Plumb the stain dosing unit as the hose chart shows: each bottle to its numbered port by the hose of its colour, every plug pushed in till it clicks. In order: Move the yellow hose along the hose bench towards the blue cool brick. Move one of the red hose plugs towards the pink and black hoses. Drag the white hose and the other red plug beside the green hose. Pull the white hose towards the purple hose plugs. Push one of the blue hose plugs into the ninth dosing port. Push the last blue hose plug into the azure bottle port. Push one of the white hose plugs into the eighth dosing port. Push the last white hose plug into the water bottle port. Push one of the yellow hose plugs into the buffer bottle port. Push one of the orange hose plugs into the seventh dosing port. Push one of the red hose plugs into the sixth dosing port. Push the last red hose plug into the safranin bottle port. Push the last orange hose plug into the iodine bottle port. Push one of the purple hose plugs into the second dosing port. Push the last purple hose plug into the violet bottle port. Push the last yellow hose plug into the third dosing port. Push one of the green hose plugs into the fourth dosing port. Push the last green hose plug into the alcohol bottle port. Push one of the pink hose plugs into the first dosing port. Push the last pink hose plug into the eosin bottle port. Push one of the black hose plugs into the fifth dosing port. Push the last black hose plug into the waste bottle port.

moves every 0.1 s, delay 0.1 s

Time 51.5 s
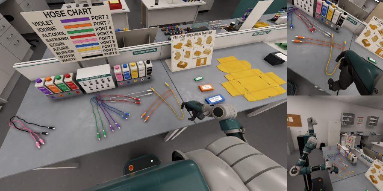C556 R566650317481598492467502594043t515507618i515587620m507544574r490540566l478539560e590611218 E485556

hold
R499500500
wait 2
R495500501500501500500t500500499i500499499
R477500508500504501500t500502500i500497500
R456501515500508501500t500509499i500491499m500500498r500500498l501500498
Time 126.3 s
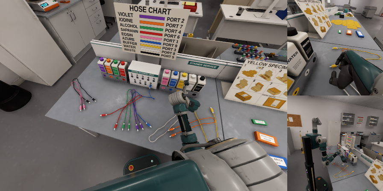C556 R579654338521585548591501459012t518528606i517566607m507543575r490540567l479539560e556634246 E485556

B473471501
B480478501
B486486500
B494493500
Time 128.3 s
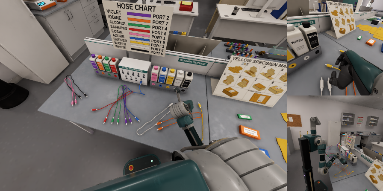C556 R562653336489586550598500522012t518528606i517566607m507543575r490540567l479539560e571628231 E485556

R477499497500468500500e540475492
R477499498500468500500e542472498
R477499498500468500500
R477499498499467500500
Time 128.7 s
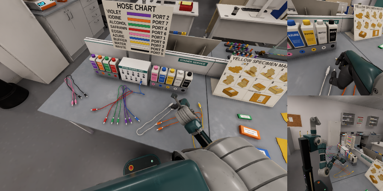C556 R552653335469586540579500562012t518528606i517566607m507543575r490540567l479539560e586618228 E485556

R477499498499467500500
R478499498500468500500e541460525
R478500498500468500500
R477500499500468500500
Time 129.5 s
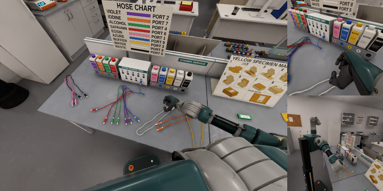C556 R532653332451587498499501600012t518528606i517566607m507543575r490540567l479539560e613588251 E485556

R480499500500470499500e500475543
R481499500501471499500e495488534
R480499500501471499500e491501527
R478498500501470500500e486514522
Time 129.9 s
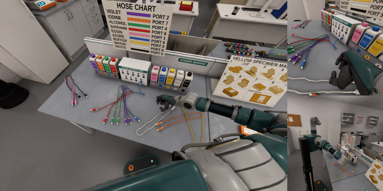C556 R524653331457588479458502591012t518528606i517566607m507543575r490540567l479539560e613579269 E485556

R475498499500469500500
R474498497501468500500
R474499497501467500500
R475499497501467500500
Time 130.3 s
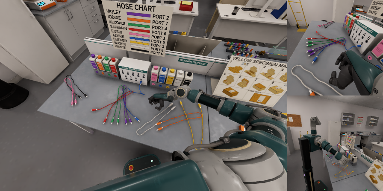C556 R515653329470588463424501565012t518528606i517566607m507543575r490540567l479539560e606587277 E485556

R475499498501468499500
R476499497501468499500
R475499497501468499500
R475500497501468499500
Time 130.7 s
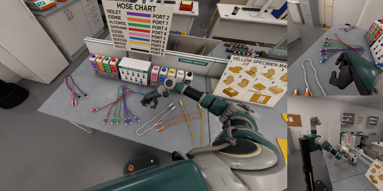C556 R506653328490588454403501524012t518528606i517566607m507543575r490540567l479539560e593597288 E485556

R474501497501468499500
R474502496501468499500
R472502496501468500500
R471503495500468500500e449497529
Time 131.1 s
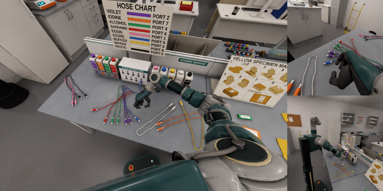C556 R497654327511589455402502479012t518528606i517566607m507543575r490540567l479539560e575602300 E485556

R470505495501468500500e447494527
R470507496501469499500e444494522
R473511495501474500500e448498514
R479514496501480500500
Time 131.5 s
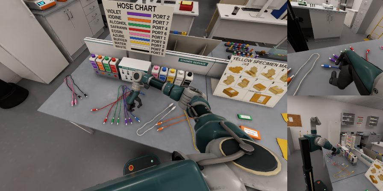C556 R486656326529589464420502439012t518528606i517566607m507543575r490540567l479539560e554600311 E485556

R489512497501488500500
R496506498
hold
hold
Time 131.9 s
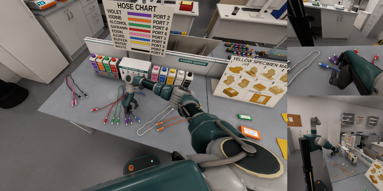C556 R482660326534589470430502428012t518528606i517566607m507543575r490540567l479539560e543601312 E485556

R499499499500500500500
hold
hold
hold
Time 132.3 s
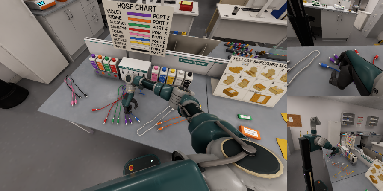C556 R482660326534589469430502428012t518528606i517566607m507543575r490540567l479539560e542600312 E485556

R505507487500495500500
R511513476500490500500
R514518471500488500500
R512517475500489500500
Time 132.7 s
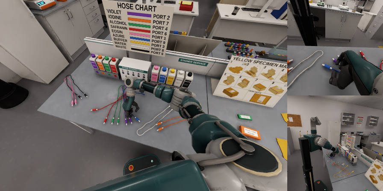C556 R485663320536589472437502423012t518528606i517566607m507543575r490540567l479539560e544602311 E485556

R507517483500492500500
R503516491
R501515496
R500513498
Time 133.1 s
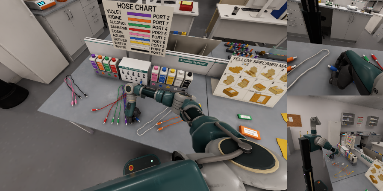C556 R488670315538589476444501417012t518528606i517566607m507543575r490540566l479539560e546605308 E485556

R501512498
R502511498500500497500
R503511498
Rm499500500
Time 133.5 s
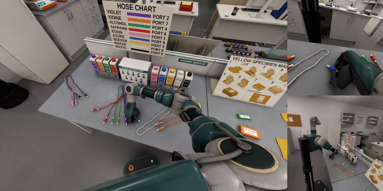C556 R487671316535591476444500417012t518528606i517566607m507543575r490539565l479539560e545606309 E485556

Rr500502501
hold
Rm500501499
Rr501502502
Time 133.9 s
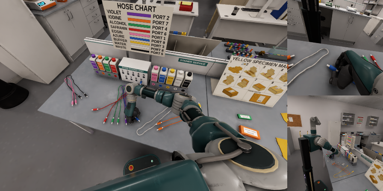C556 R487671316534591476444499417012t518528606i517566607m506543575r490540565l479539560e545606309 E485556

hold
Rm500500501
hold
R503510497
R506506497
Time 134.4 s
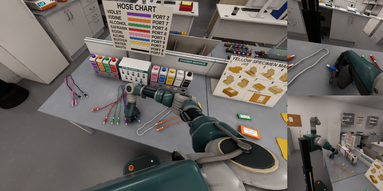C556 R487671316534591476444499417012t518528606i517566607m506544574r490540566l479539560e545606309 E485556

R508502498
R508506498
R504510498
R502511497r500500501
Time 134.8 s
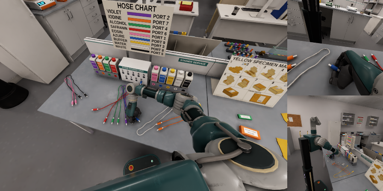C556 R489670316536590476444500417012t518528606i517566607m506544574r490541567l479539560e547606308 E485556

hold
hold
hold
Rr500501501
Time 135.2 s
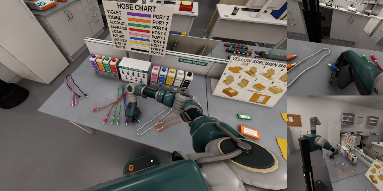C556 R488671316534591476444499417012t518528606i517566607m506544574r490540566l479539560e546606309 E485556

hold
hold
R503505496
R504502497
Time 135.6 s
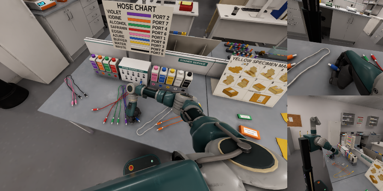C556 R488671316534591476444499417012t518528606i517566607m506544574r490540566l479539560e546606308 E485556

R505502499500502495500
R506503502500505496500r500501500
R506504504500507497500
R505504505500507498500
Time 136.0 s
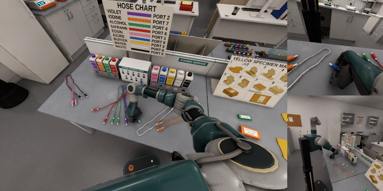C556 R490671316536590475441501419012t518528606i517566607m506544574r490541567l479539560e548606308 E485556

R502504504r500499500
R501505502
hold
hold
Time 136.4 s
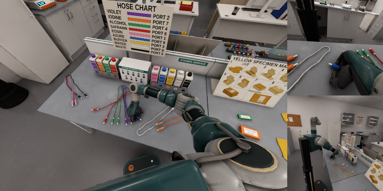C556 R491673318536589472436501423012t518528606i518566607m506544574r490540567l479539560e549606307 E485556

hold
Rt499500501i499500502
R500503499
hold
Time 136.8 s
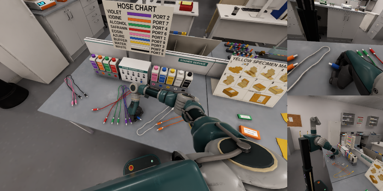C556 R491673318536589472436501423012t518528606i518566607m506544574r490540567l479539560e548606308 E485556

hold
Rt499499500
hold
hold
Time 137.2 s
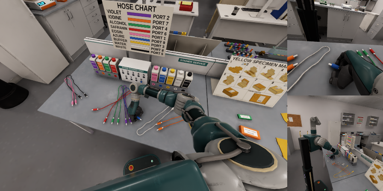C556 R491672318536589472436501423012t518528606i518566607m506544574r490540567l479539560e548606308 E485556

hold
Rt500502500i500498501
R500503500501501499500t500505500i500495500
hold
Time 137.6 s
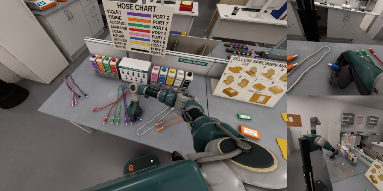C556 R491672318535589472436501423011t518528606i518565607m506544574r490540567l479539560e548606308 E485556

Ri500496500
R501503499i500496501
Rt500502500i500501501
hold
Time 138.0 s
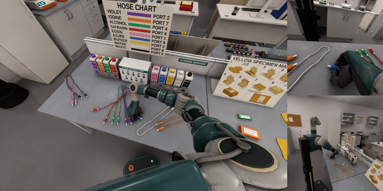C556 R491673319536589472436502423004t518533606i518560607m506544574r490540567l479539560e548606308 E485556

hold
Rt500504498i501495499m500500499r500500498l500500499
Rt501510495i502489496m500500497r500500497l500500497
R501502498t501515492i502485492r500500497
